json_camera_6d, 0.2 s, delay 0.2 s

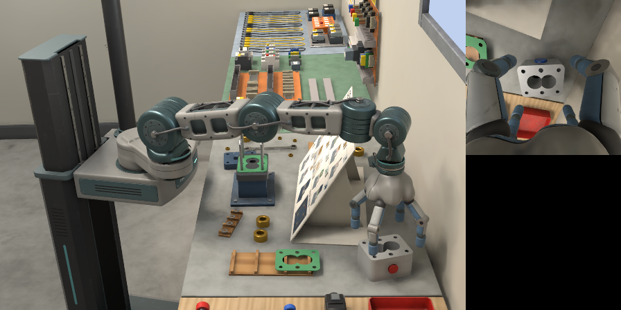R 351 174 1443, 6 90 44, 82 20 -53, 134, tips 0 -77 158, 76 0 158, 0 76 157, -76 0 157. Base. Camera 1713, -5 -90 -44
{"arm": {"position": [0.351, 0.174, 1.443], "rotation": [0.566, -0.395, 0.724, 0.822, 0.201, -0.532], "gripper": 0.134, "thumb": [0.000, -0.077, 0.158], "index": [0.076, 0.000, 0.158], "middle": [0.000, 0.076, 0.157], "ring": [-0.076, 0.000, 0.157]}, "base": [0.000, 0.000, 0.000]}

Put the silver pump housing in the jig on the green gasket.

{"arm": {"position": [0.346, 0.183, 1.442], "rotation": [0.519, -0.404, 0.753, 0.853, 0.191, -0.485], "gripper": 0.134, "thumb": [0.000, -0.077, 0.157], "index": [0.076, 0.000, 0.158], "middle": [0.000, 0.076, 0.158], "ring": [-0.077, 0.000, 0.158]}, "base": [0.000, 0.000, 0.000]}
